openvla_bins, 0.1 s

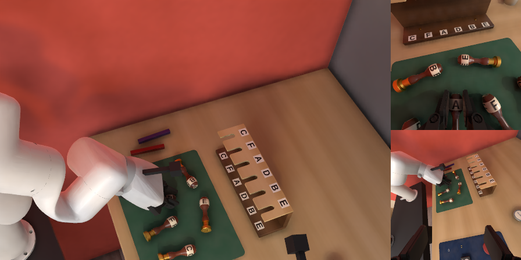R 118 252 788, -34 -11 93, 94 2 34, 89. L -66 159 1127, 60 41 69, 12 80 -59, 23. Camera 1032, 3 -59 -81

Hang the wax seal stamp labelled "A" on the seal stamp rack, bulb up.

128 128 128 128 128 128 255 128 121 118 128 128 128 60
